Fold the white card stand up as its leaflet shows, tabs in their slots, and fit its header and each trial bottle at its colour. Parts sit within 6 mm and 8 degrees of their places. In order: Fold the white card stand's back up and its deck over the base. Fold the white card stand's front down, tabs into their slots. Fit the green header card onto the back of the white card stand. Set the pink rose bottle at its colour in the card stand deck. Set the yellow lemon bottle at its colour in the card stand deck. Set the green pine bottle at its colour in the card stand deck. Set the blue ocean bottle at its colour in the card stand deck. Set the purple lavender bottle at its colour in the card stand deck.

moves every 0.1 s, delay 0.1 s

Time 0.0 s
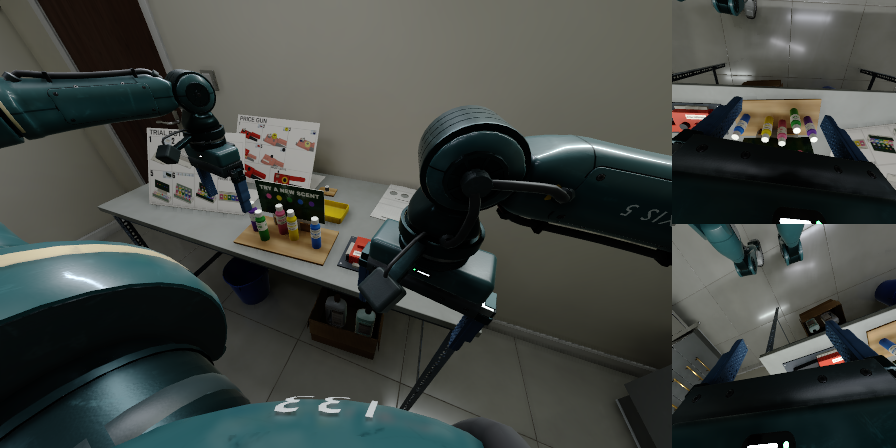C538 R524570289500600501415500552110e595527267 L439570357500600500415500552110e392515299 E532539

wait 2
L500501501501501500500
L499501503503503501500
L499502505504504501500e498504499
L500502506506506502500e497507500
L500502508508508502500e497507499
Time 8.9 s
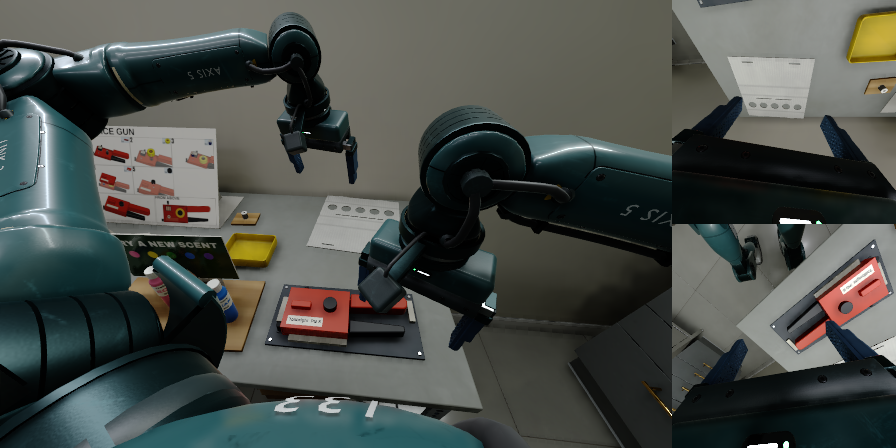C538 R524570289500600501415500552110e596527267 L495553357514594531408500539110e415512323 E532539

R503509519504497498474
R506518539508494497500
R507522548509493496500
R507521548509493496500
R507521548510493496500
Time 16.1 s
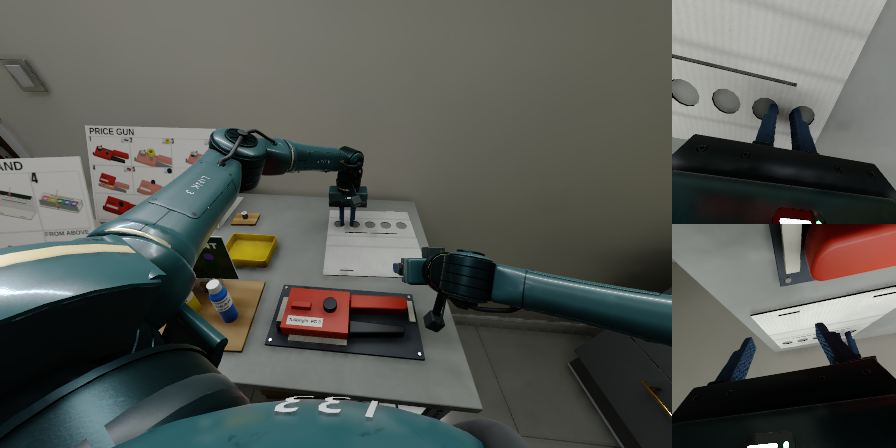C538 R546601339501572570400500501084e607544260 L510615392500600500400500502019e459538341 E532539

R504522509 L504502491
R502518506 L501502496
R501515503
R500512501
R500509500
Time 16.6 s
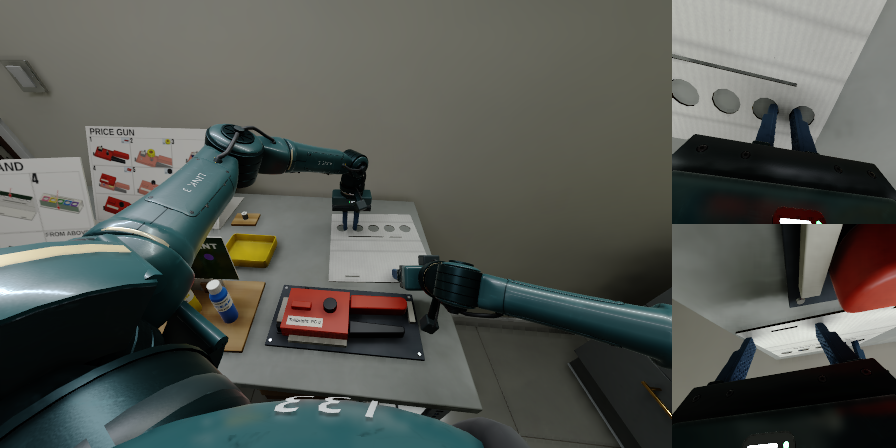C538 R547611343501572570400500501083e605550261 L511615388500600501400500500019e458536341 E532539

R500511499
R500511499
R500511499498500499500
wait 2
R500514500
R500516500 L500501500
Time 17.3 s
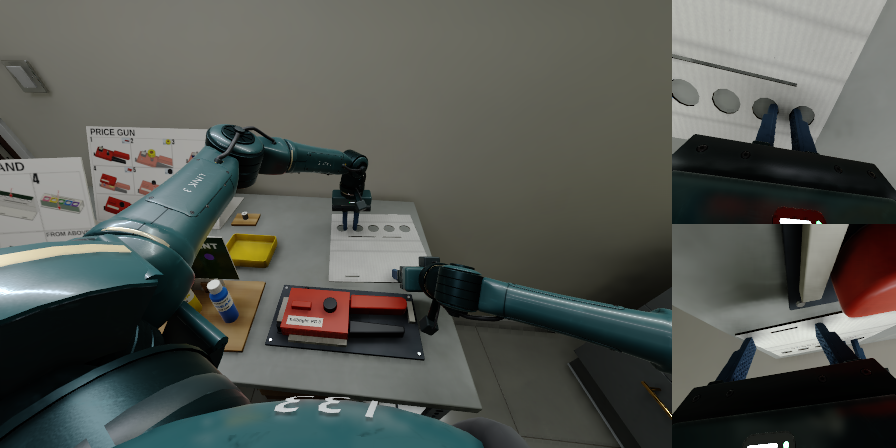C538 R547611343500570571400499501083e606551260 L511615389500600501400500500019e458536341 E532539

L500497500503500499500
L500492500508499499500
L500486499515499500500
L500482498519500500500
L500480496522500500500e478483496
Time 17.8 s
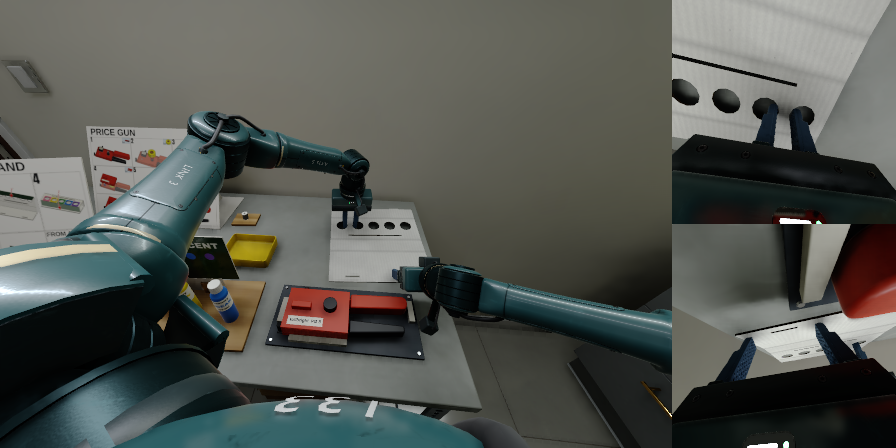C538 R547611343499570571400499500083e606551260 L511611389500598518400500500019e453531341 E532539

L500480493523500500500e478490496
L500480491524500500500e482495497
L500480489523500500500e487494497
L501482487523500500500e491501499
L501484485523500500500e496504500
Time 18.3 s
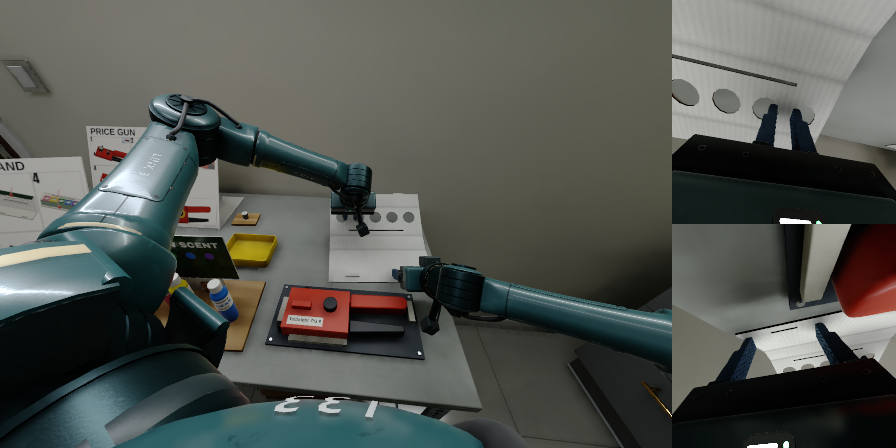C538 R547610343499570571400499500083e606551260 L511600385499581559400500499019e444525339 E532539

L501485484523501500500e502504501
L501487484521501500517
L502492489513501499500
hold
L500501502500500500500
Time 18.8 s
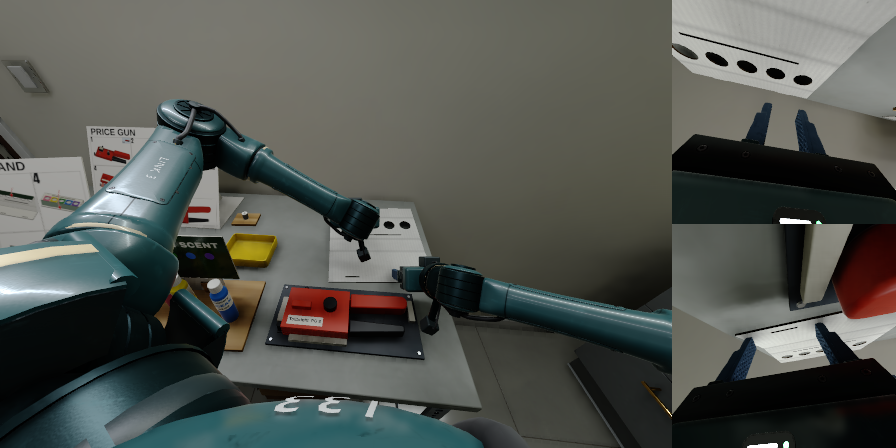C538 R547611343499570571400499499083e606551261 L511593378500556583400501500036e445527340 E532539

L499500503498500501500
L500490507491500501500
L500480512482500500496
L501477516478500500500
L501481520477500500500
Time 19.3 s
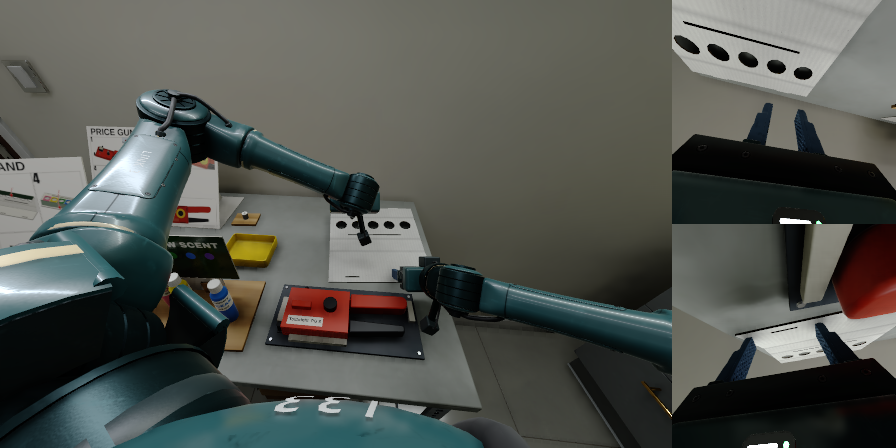C538 R547611343499570571400499499083e606551261 L511589380500566575400500500032e442524338 E532539

L501487527476500500500
L501492532477500500500
L501495535477500500500
L501496533478501500500
L501498522486501500500
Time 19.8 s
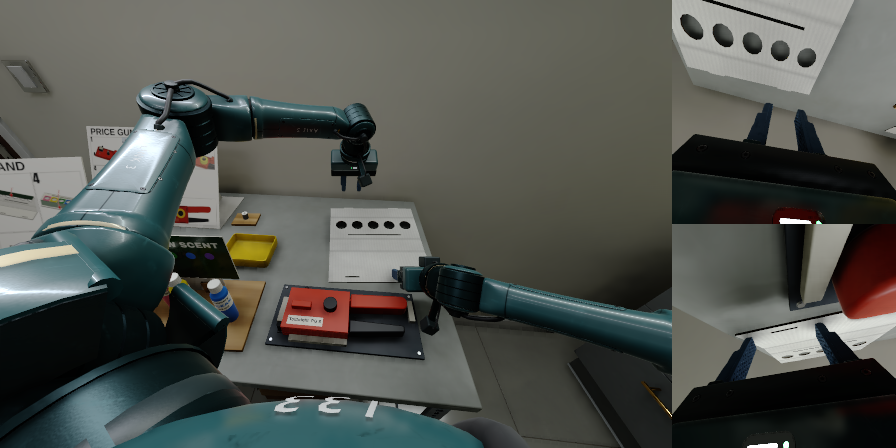C538 R547611343499570571400499499083e606551260 L511581395500592539400500499032e444521338 E532539

hold
hold
hold
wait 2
L500503503
L500504504
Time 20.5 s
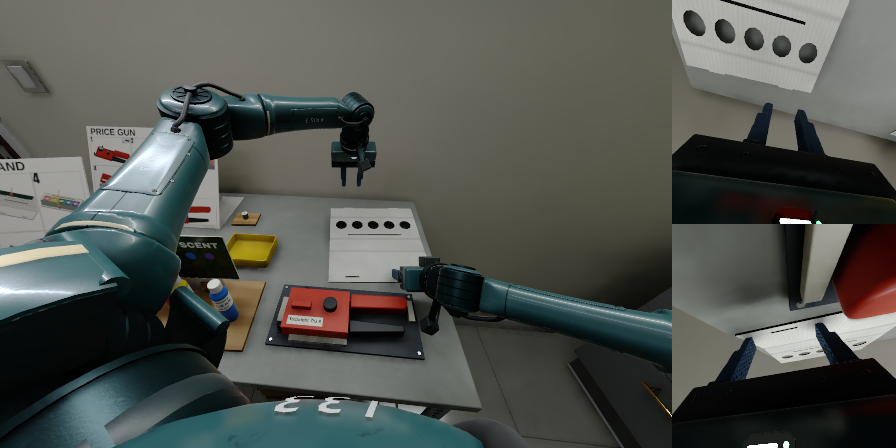C538 R547611343499570571400499499083e606551261 L511580399500595531400500500032e450523339 E532539

hold
hold
L500505501499500500504
L500519495494500500500
L500534489488500500500
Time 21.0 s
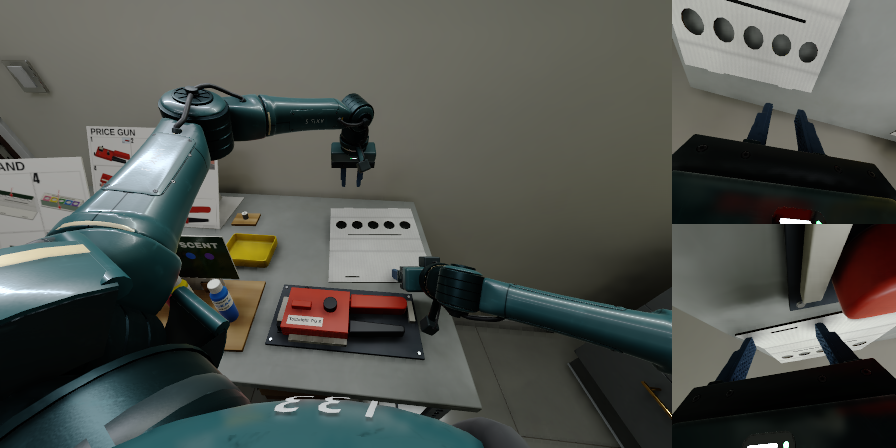C538 R547611343499570571400499500083e606551261 L511581399500595531400500500033e450523339 E532539

L500543486485500500500
L500543486486500500500
L500541486487500500500
L500538487487500500500
L500530492491500500500
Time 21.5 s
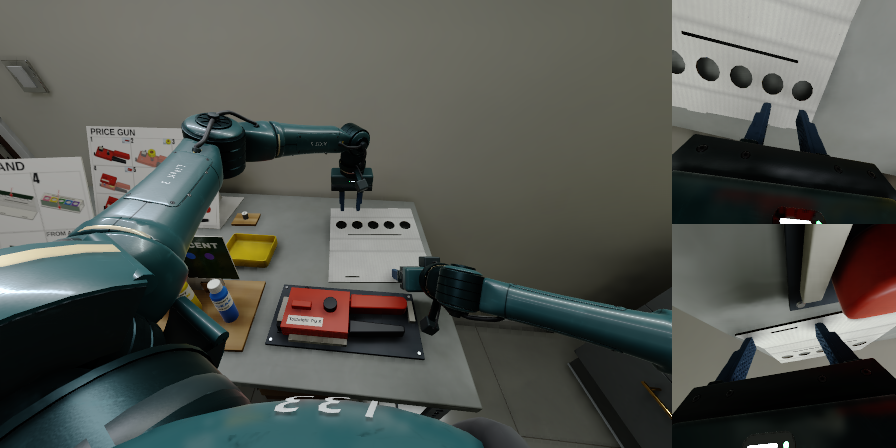C538 R547611343499570571400499500083e606551260 L511600391500600509400500500036e453533341 E532539

L500522497
L500516500499500500500
L500514501
L500513502
L501512502
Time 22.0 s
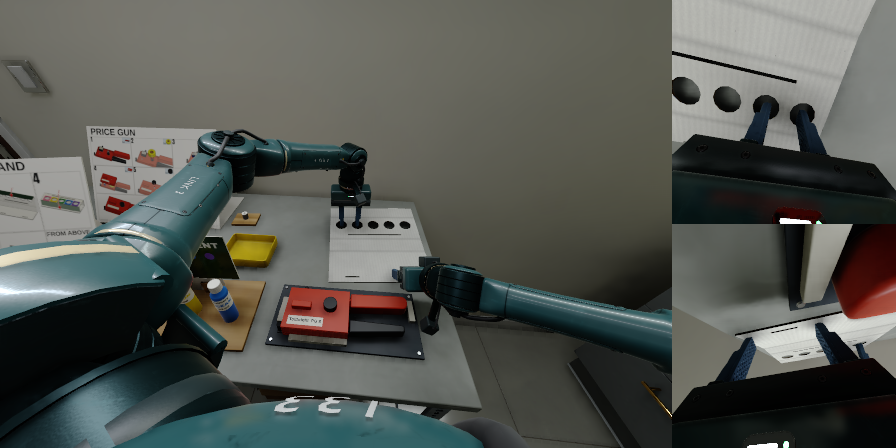C538 R547611343499570571400499500083e606551261 L511611389500600500400500500036e455539342 E532539

L500509502
hold
hold
L501501501500500500476
hold
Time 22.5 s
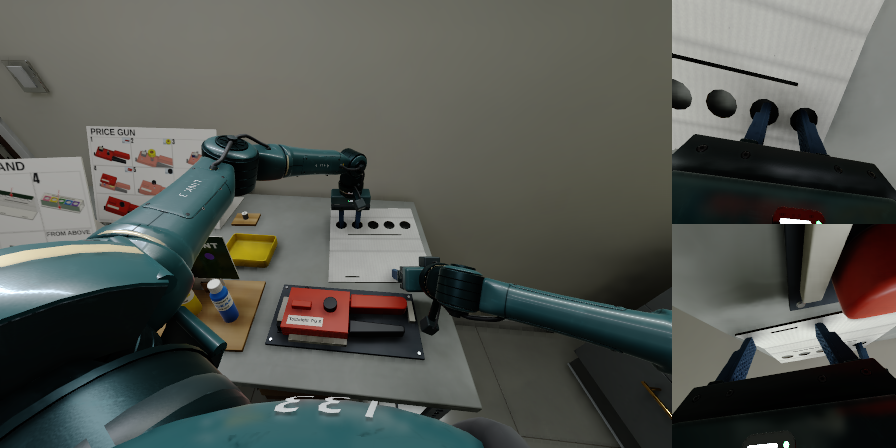C538 R547611343499570571400499500083e606551261 L511614389500600500400500500036e455540342 E532539

L500502502
hold
hold
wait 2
L500502502499499500490
hold
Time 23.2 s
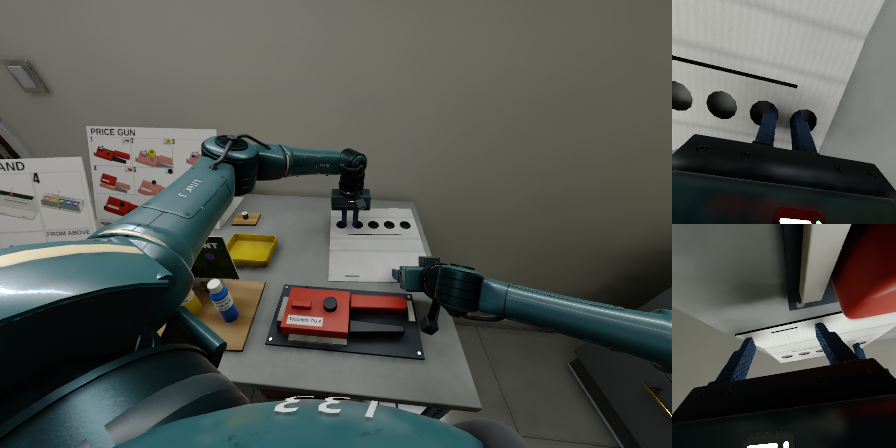C538 R547611343499570572400499500083e606551261 L511614389500600500400500500020e455540342 E532539

hold
L500501503500500500500
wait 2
R501516499
hold
L500498503503499500500
L500495503508499500500e491489500
L499490503513499500500e487482500
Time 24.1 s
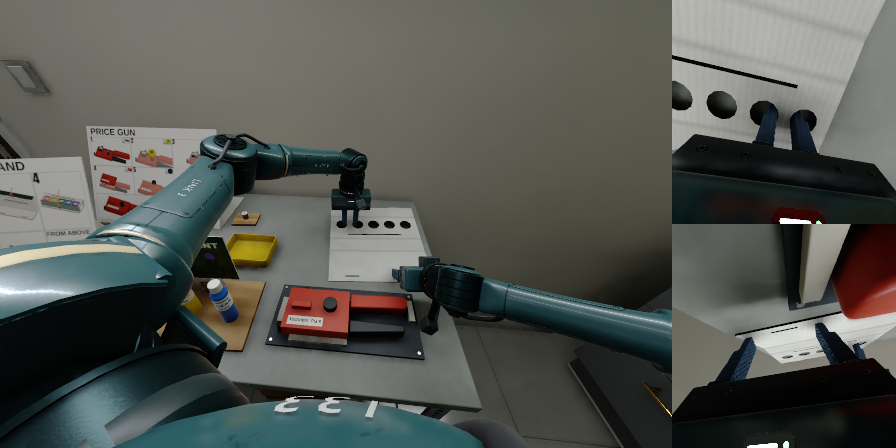C538 R547611343499570572400499500083e606551261 L511613389500600503400500500020e455540342 E532539

L499487501516499500500e481482498
L499484499519499500500e481480497
L499482497521499500500e482481496
L499481495522499500500
L499482493522499500500
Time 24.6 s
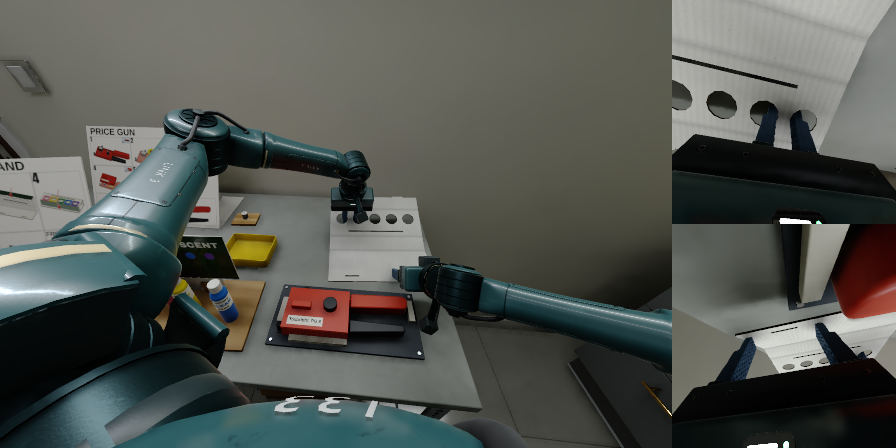C538 R547610343499570572400499500083e606551261 L511605387500593537400500500019e446530340 E532539

L499484491521499501500
L500485489521500500500
L500487488520500500500
L500489488517500500517
L501494492510500500500
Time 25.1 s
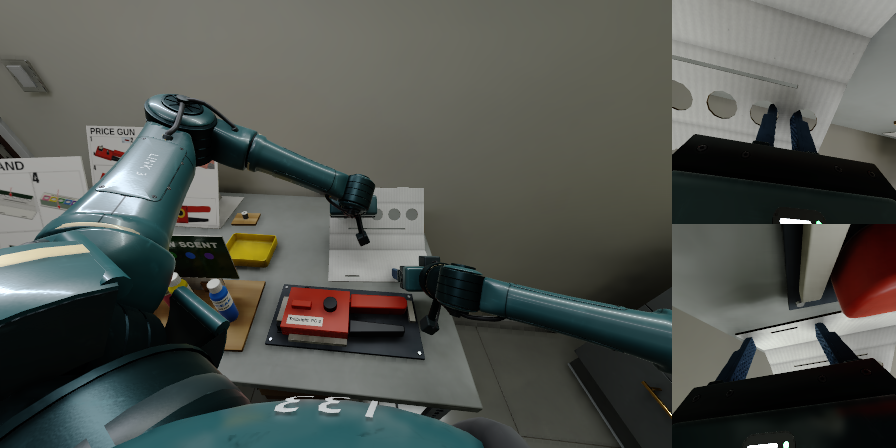C538 R547610343499570572400499499083e606551260 L511596382500571571400500499019e443525339 E532539

hold
hold
L500500502498500500500
L500487504494500501500
L500474507489500501496
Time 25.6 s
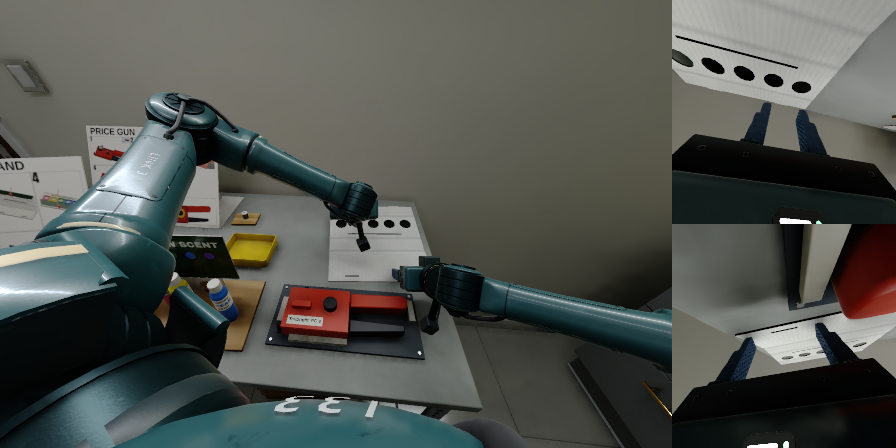C538 R547610343499570572400499499083e606551260 L511594380500567574400501500036e443525339 E532539

L501472513485500500500
L500479519482500500500
L501487525481500500500
L501492530480500500500
L501496532480500500500
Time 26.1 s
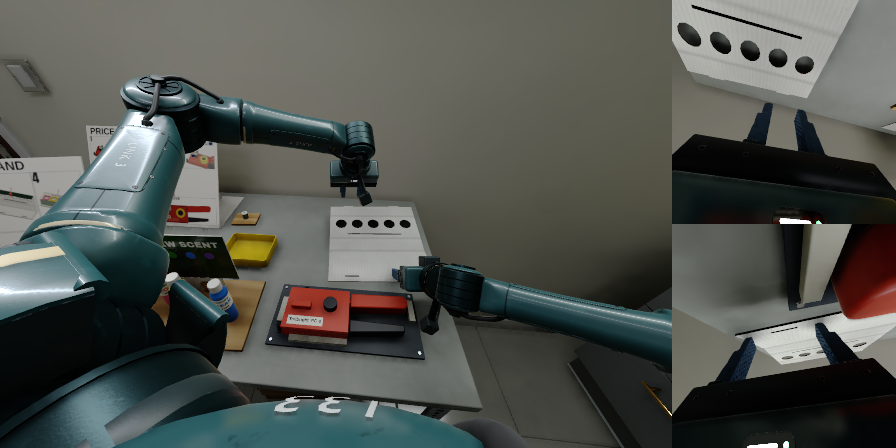C538 R547610343499570572400499499083e606551260 L511582389500586551400500499032e441520337 E532539

L501497531481501500500
L501499520488501500500
hold
hold
L499501502500500500500
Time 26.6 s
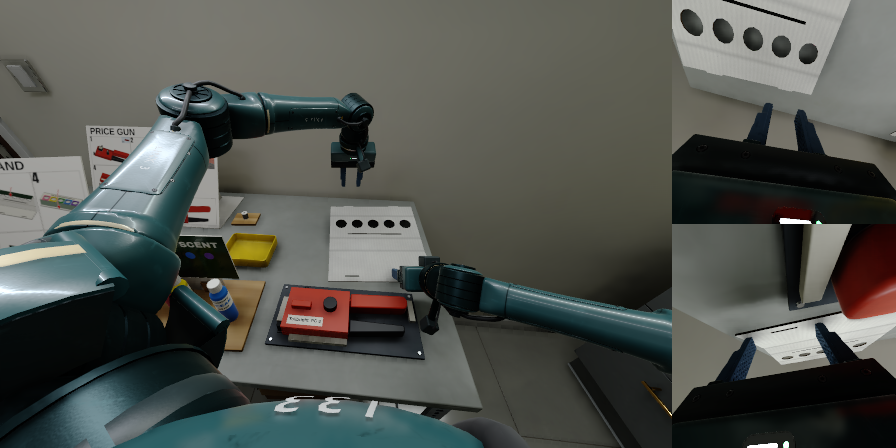C538 R547610343499570572400499499083e606551260 L511580399500595531400500500032e450522339 E532539

hold
hold
L500518514497500500500
L500535525495500500500
L500544530493500501500
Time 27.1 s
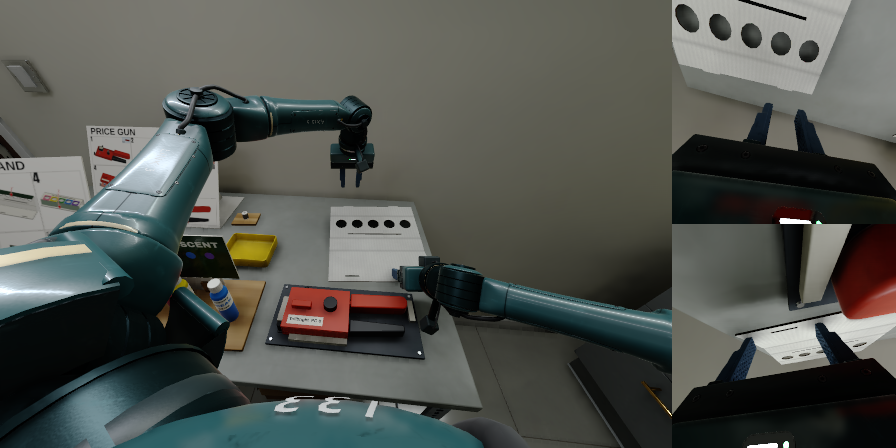C538 R547610343499570572400499499083e606551261 L511584402500596529400500500032e451523340 E532539

L501542528494500500500
L501541522494500500500
L500540515495500500500
L501537507496500500500
L500532501497500500500
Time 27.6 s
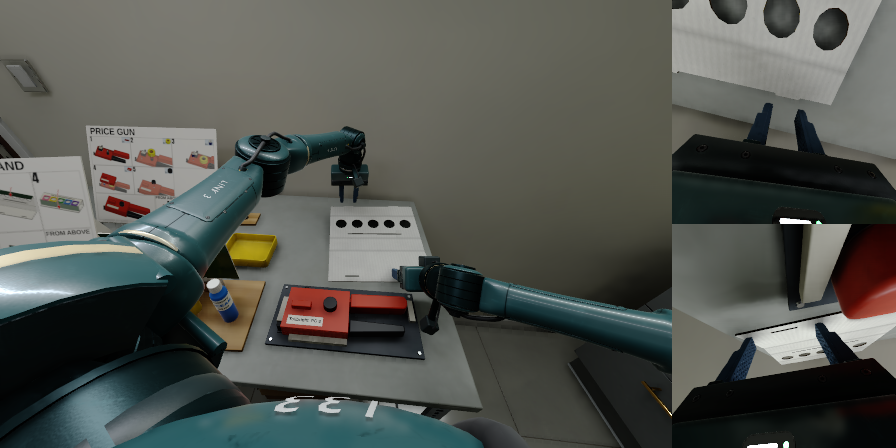C538 R547610343499570572400499500083e606551260 L510605413500598518400500500032e469540340 E532539

L501521497
L500507495499500500500
L500492494498500500500
L500482493496500500500
L500478492495500500500
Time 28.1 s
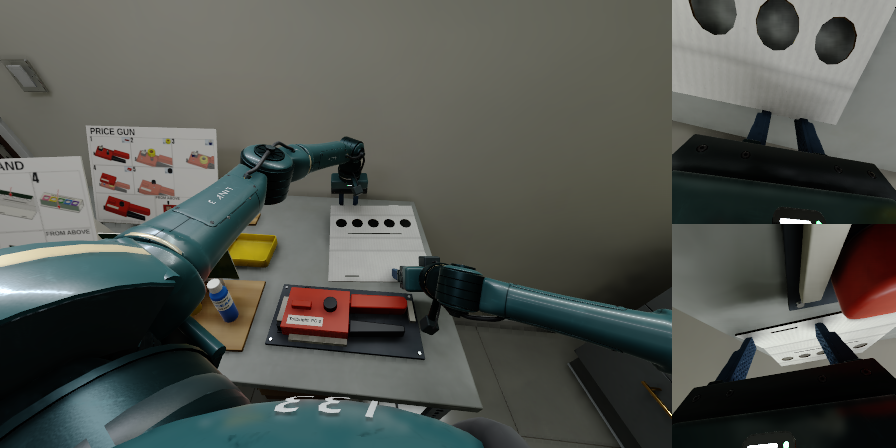C538 R547610343499570572400499499083e606551260 L511609410500599514400500500033e470544340 E532539

L500478490495500501500
L500480484495500501497
L500482477494500500509
L501485469493500500500
L503489464493501500500e475483500
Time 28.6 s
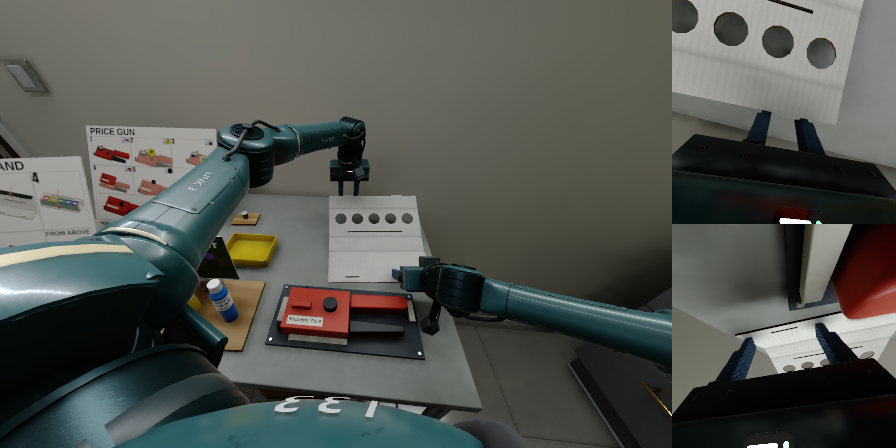C538 R547610343498570571400499499083e606551260 L510596403500600507400501498033e464536341 E532539

L504496460494501501500
L505504457494502501500
L505510458496502501500
L504510465499501500500
L504513472501501501500
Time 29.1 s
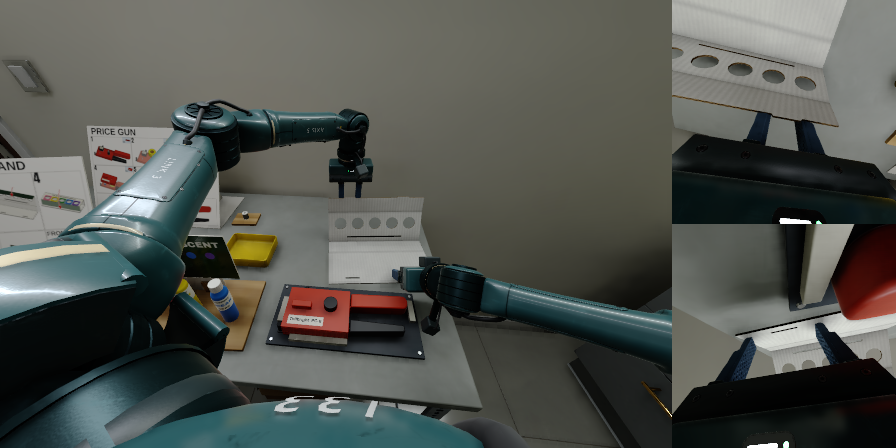C538 R547611343498570571400499499083e607551261 L510590387501600502400501499033e451528341 E532539

L502517481503500502500
L501509489506499501500
L500504490508499500500
L500504491512500501500
L501504492515500501500
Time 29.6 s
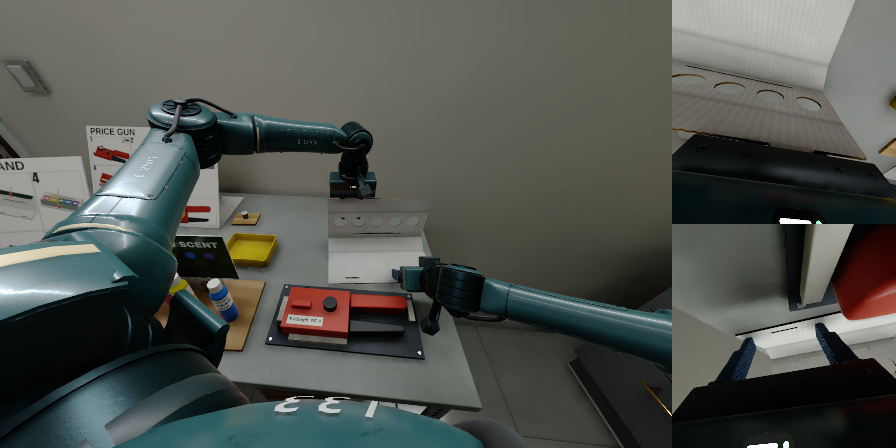C538 R547611343498570571400499499083e606551260 L511594376500599512400500499032e444527339 E532539

L501503491515500500500
L501504489512500499500
L500504486502501500500
L500505482492501501493
L500506480489500501500e500499500
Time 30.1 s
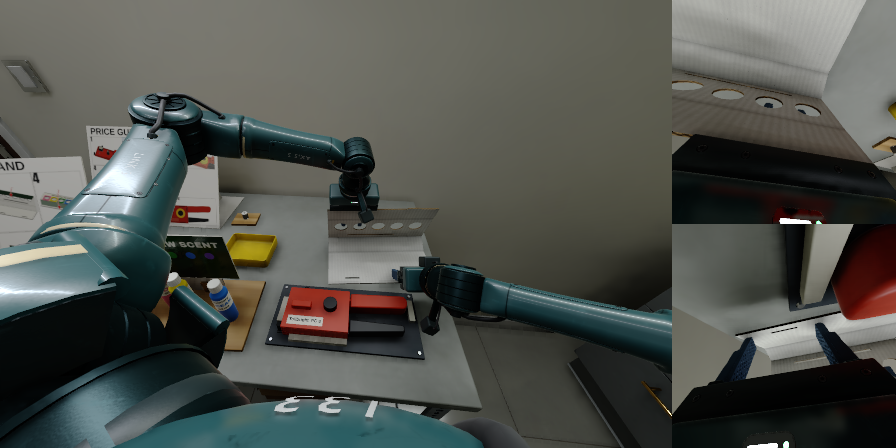C538 R547611343498570571400499499083e606551260 L511595369500596528400500499032e439525338 E532539

L500507481492500500500e500500500
L500508482498500500500e497498499
L500510484503500500500e497499499
L502510486506500500500
L501511488507500500500
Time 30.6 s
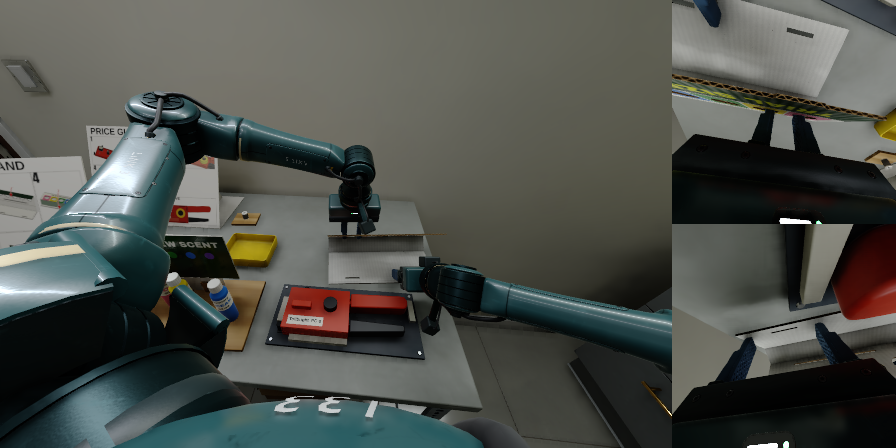C538 R547610343498570571400499499083e606551260 L511598359500597524400500499026e439524338 E532539

L501507493505500500500
hold
L502503500
hold
R502514500497502499460
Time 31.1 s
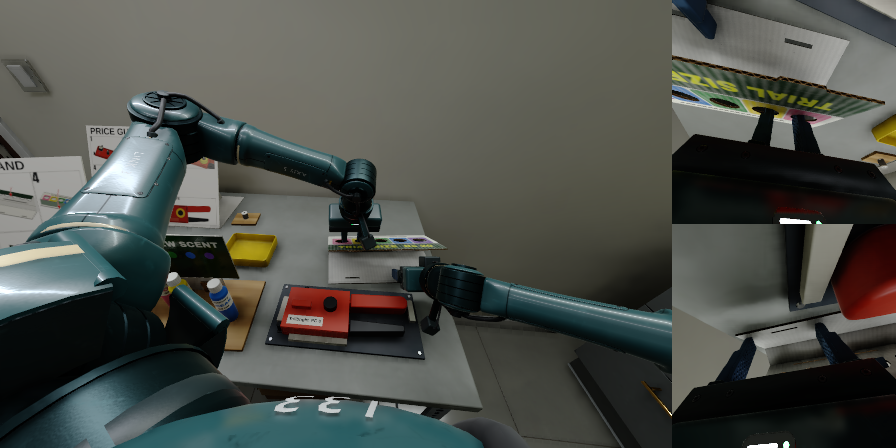C538 R547610343498570571400499499083e606551260 L511599357500595530400500499026e439524338 E532539

R502503496496502499460
R503491489493501499460 L501502500500500500500
R506480474489499499461 L500503498504500500500
R507473462485498499500 L499503496509499500500
R505468464481499499500 L499504495512499500497
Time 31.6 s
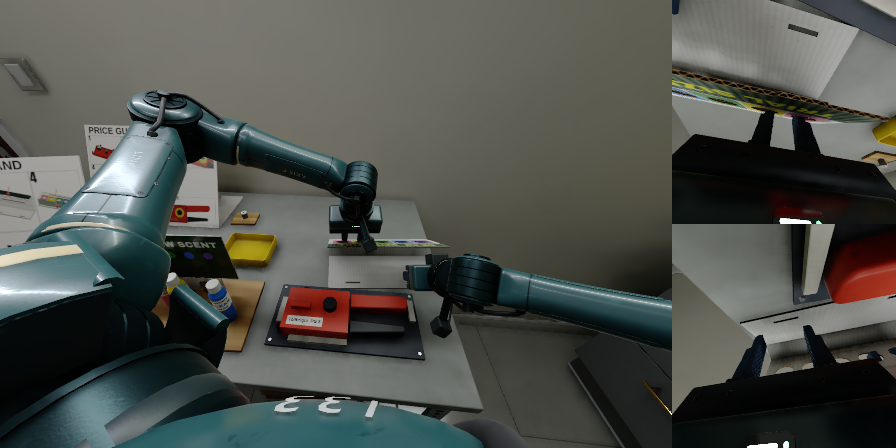C538 R549605335499578563400500498048e608545258 L511600356500594534400500499026e439524337 E532539

R501464474480499500500 L499505494512498500500
R496466488482499500500 L499507493513498501500
R493471499486500500500 L499507491514499501500
R492480507491500500500 L499507490514500501500
R492488510495500500500 L499507490514500501500
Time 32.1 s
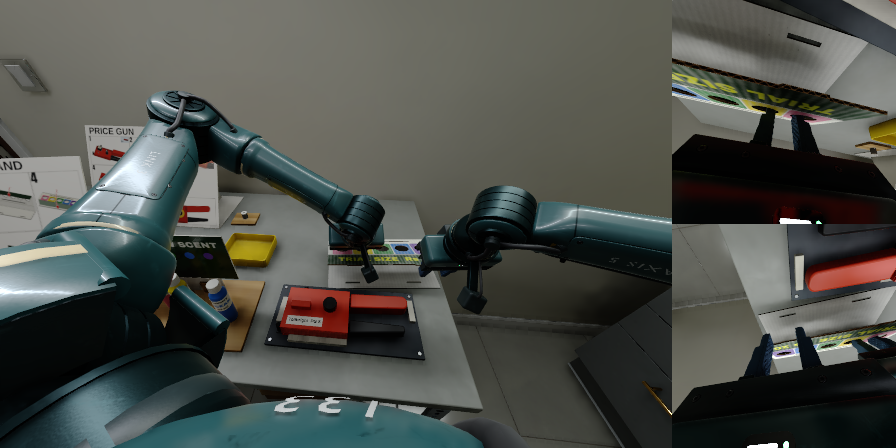C538 R548589326499593537400500497032e608529258 L511602352499583556400501497023e444524338 E532539

R496496508497500500500 L500505493
hold
R500500500 L499502499500499500503
L499502499
R500500500
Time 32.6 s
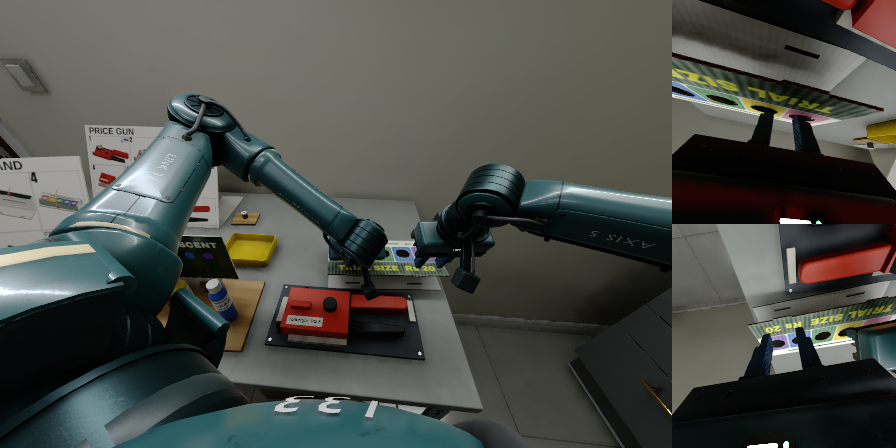C538 R546587329499594534400500497032e604528261 L511603350498576565400501497026e450525339 E532539

hold
hold
R501503515492501500500 L500500499
R502505529483501500500 L500498499
R500506532481501500500 L499498500
R500506527483501500500 L499498500
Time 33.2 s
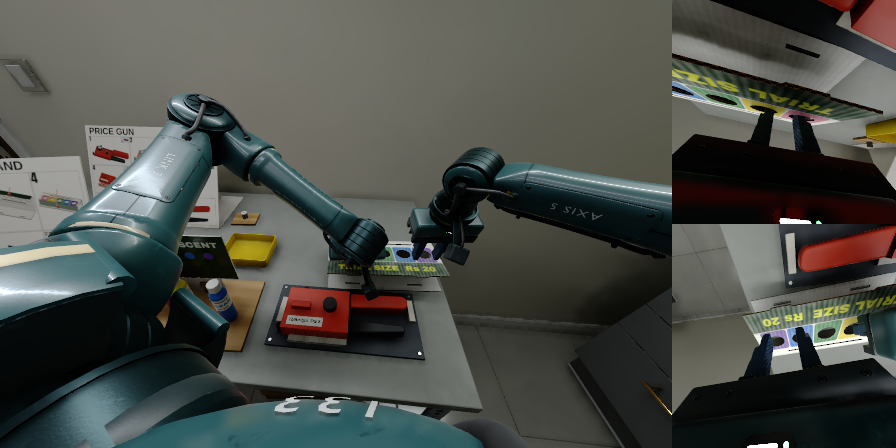C538 R547588336500598519400500498032e598529266 L511602350498576564400500497026e450525339 E532539

R501504524485501500500 L500498500
R501507522488501500500 L500498500
R501514519492501500500
R502520512496501500500
R502524506
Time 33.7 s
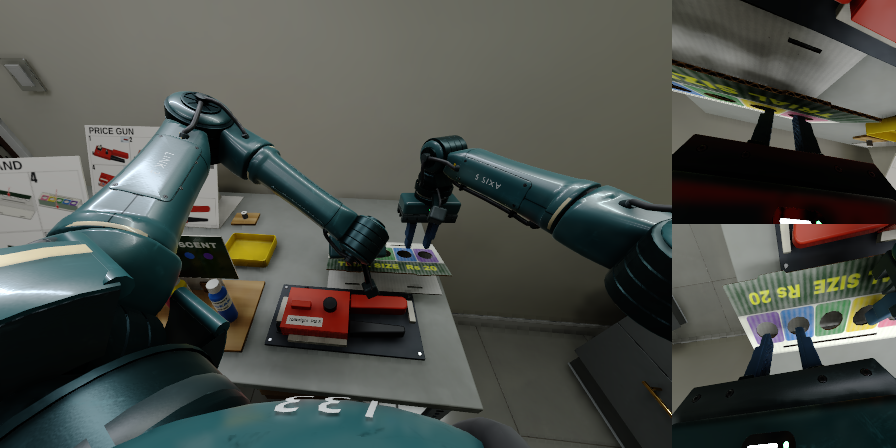C538 R546592347499600496400499499032e574535278 L511601350498577564400500497026e449525339 E532539

R502527502500500499500
R501529500
R500528499
R500529498
R500528498
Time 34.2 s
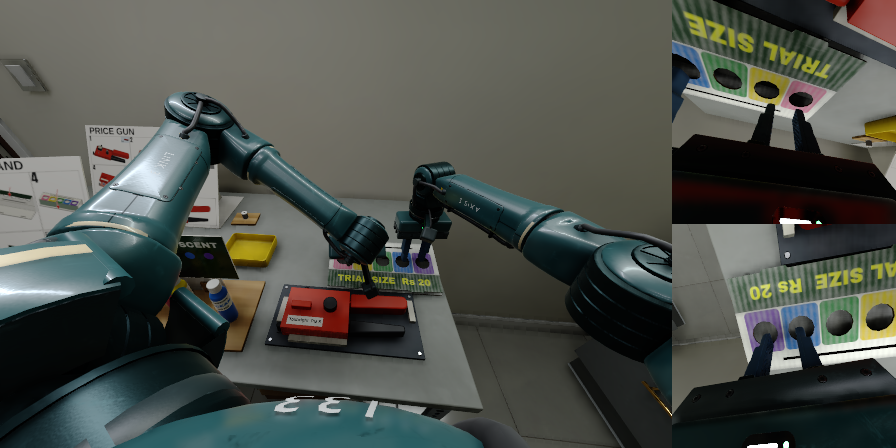C538 R547605349500600496400500499032e570543279 L511601350498577564400500497026e449525339 E532539

R500528497
R500516500500501500481
R500511500
hold
hold
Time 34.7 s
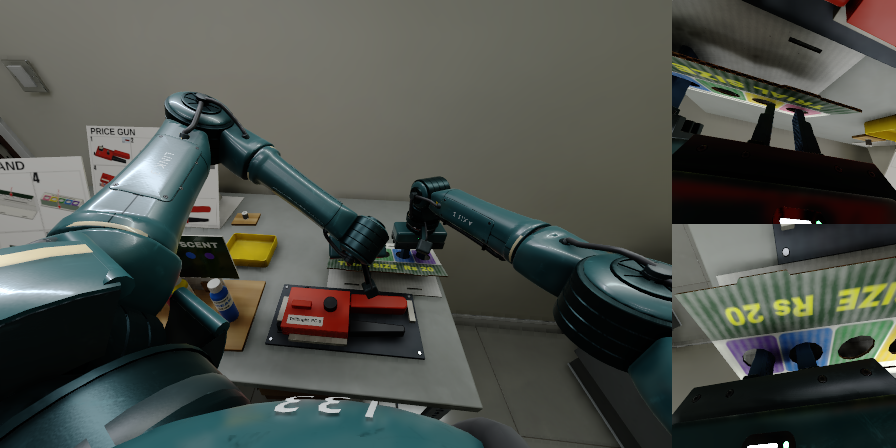C538 R547613349499600496400499500024e569547280 L511601350498576565400500497026e450525340 E532539

hold
hold
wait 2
R502511500503499499500 L500502501500501500500
R502512500510500498500 L500503500500502500500
R502511500515501498500 L501503499500502500500
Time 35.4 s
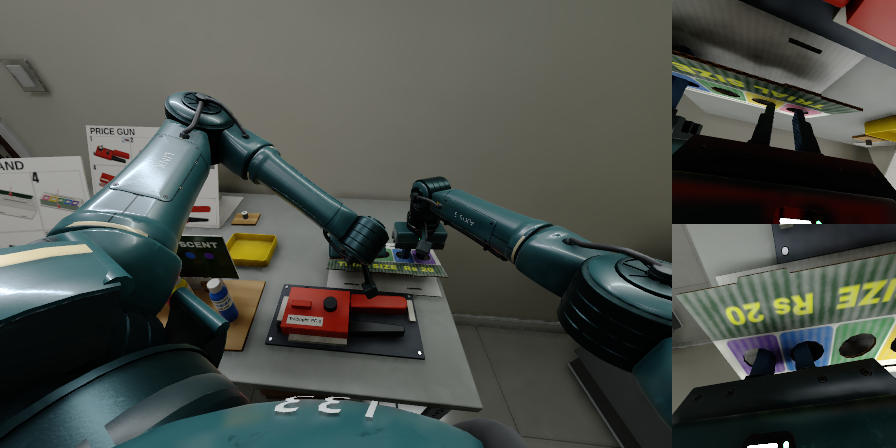C538 R547613349500600498400500501022e571547279 L511601350498576565400500497026e450525340 E532539

R502511500520502498500 L501502498499503500500
R502511500523502498500 L500503497499503500500
R502511500524502497500 L500503498500503500500
R502511500523502497500 L501503498500503500500
R501511500515502498500
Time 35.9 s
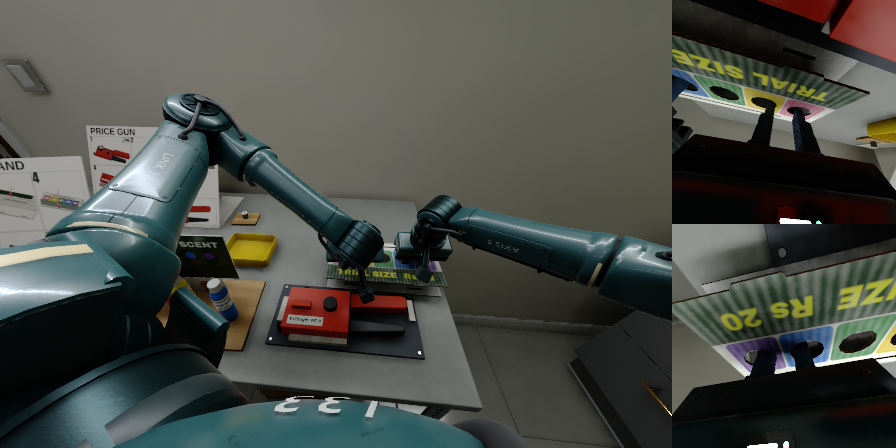C538 R547612349501594533400499506022e591542272 L511602348502576564400500502026e448525340 E532539

R501512500506501498500 L500502501
hold
hold
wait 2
L500500501500501501500
L501500500
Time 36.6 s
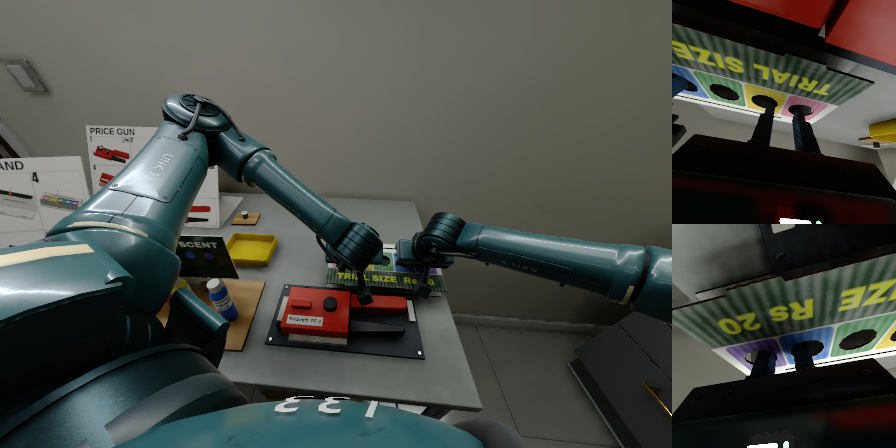C538 R547611348502589545400498507022e594541270 L511602348503576564400500504026e448525340 E532539

L501500500500500500500
hold
hold
R501512500500500498510
hold
hold
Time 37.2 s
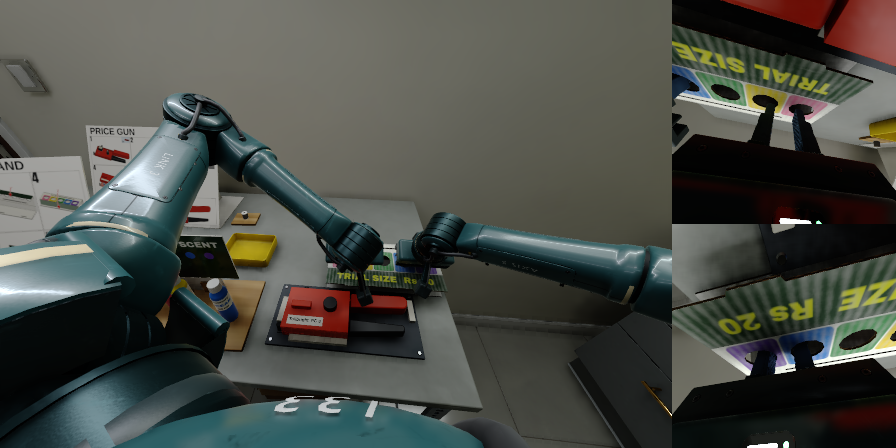C538 R547611348502589545400498507022e594540270 L511602347503576565400500504026e448525340 E532539

hold
R501513500
R502513500493501500500 L501502505
R502513501485501501500 L502502508499501500500
R502513501480501501500 L502502510499502500500
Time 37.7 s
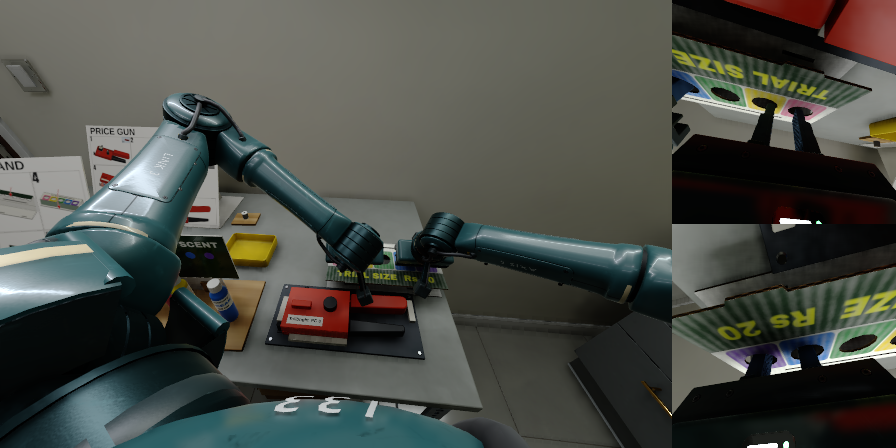C538 R547611349502590543400500507031e593540271 L511602348503576565400500504026e448525340 E532539

R501513500480501501500 L502501510
R501512500481501501500 L502501510500501500500
R501511500482501501500 L502502509500501500500
R501510500488501500500 L502501506
R501509500495501500500 L501501503
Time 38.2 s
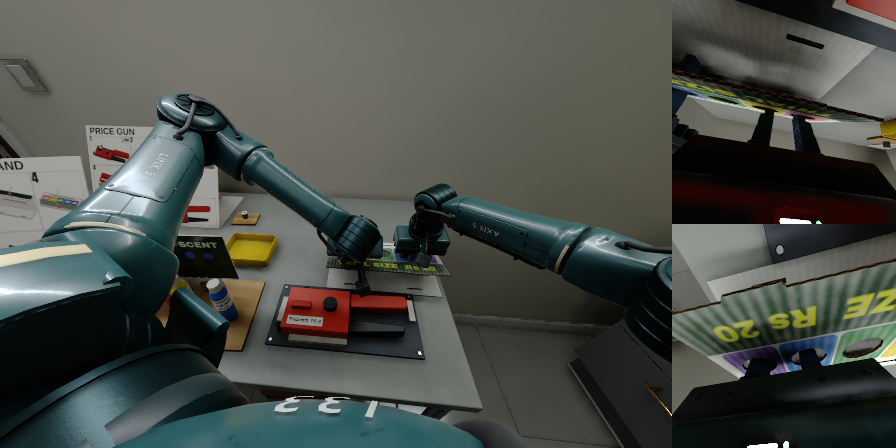C538 R547612348500600510400499507031e580544277 L512602352504577564400500507026e446525339 E532539

hold
hold
R501509500500501499481
hold
hold
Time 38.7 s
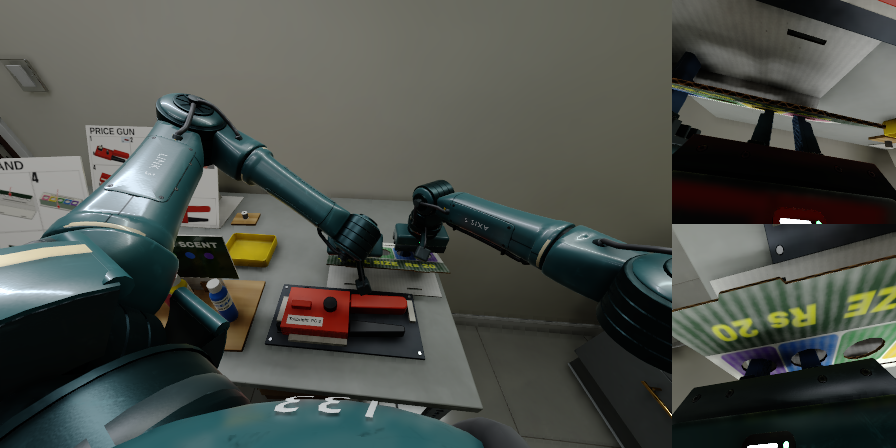C538 R547612349500600505400500507031e577545278 L512602353504577564400500507026e446525339 E532539

R501509499500500499500
hold
hold
hold
R501509495500501499500 L501501498500501500500
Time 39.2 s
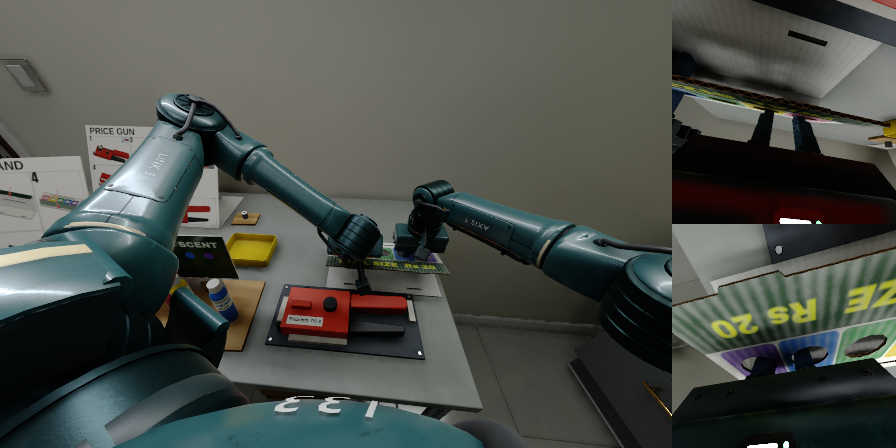C538 R547613348500600506400499507021e577545278 L512602353504577564400500507026e446525339 E532539

R501509489 L501501493500502500500
R500509484499502500500 L501501490500503500500
R500509479497503500500 L501501487500503500500
R500509478497504499500 L501501489500503500500
R500509479 L501502490499503500500
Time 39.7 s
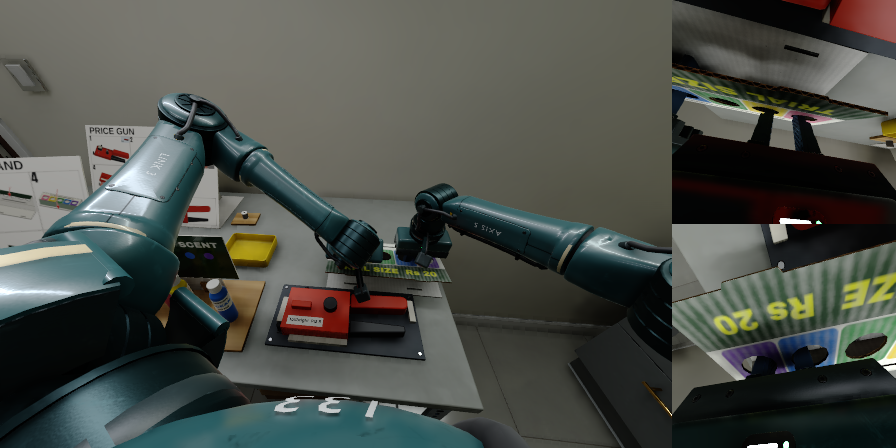C538 R547612345500600507401499510021e582543276 L512602349507576565401500510027e447525339 E532539

R500509483497502500500 L501502493
hold
hold
hold
R500512492 L500490500499499499500e496491498
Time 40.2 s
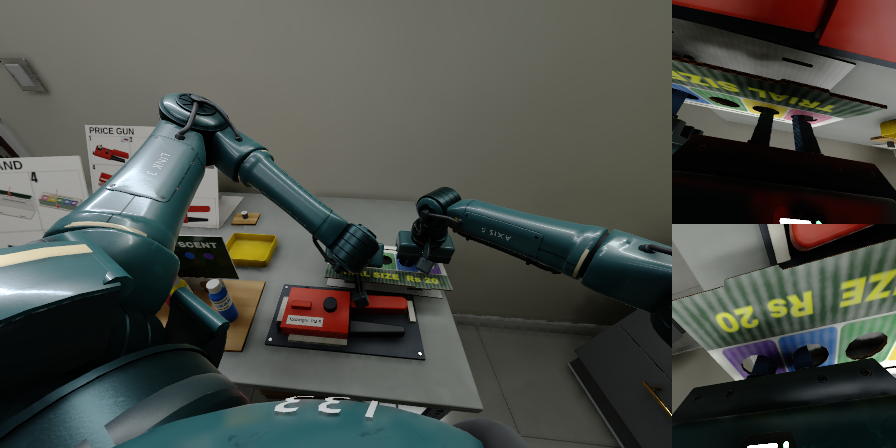C538 R547612341500600507401499512020e586542274 L512602346508576564401500512026e447525339 E532539

R500515492498500499500 L499478500498496498540
R500515492503500499500 L496478500496488494540
R500515492507499498500 L493487500493479490540
R500515492506499498500 L491494500491472488540
L490496499491470486540
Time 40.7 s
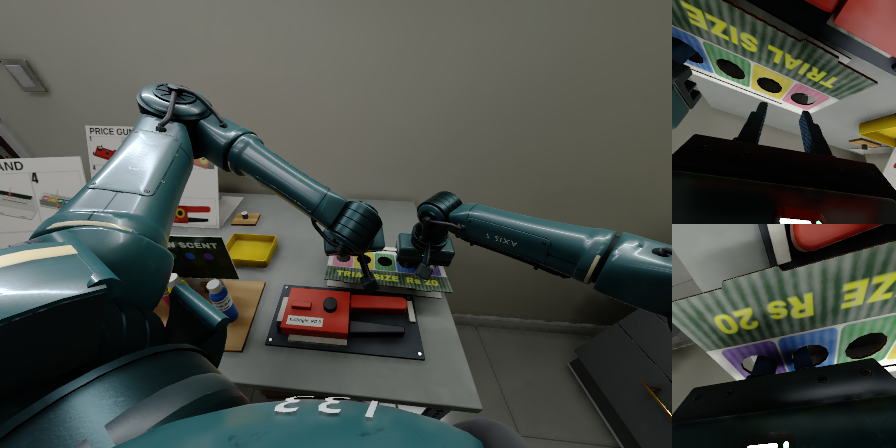C538 R547613342501599515401499512020e588542273 L510595346503580559401511490050e443522338 E532539

L490496499491470486540
L490496499490469485540
L491496498490469486537e485502497
L491497498490470486500e484502496
L492496499490469485500
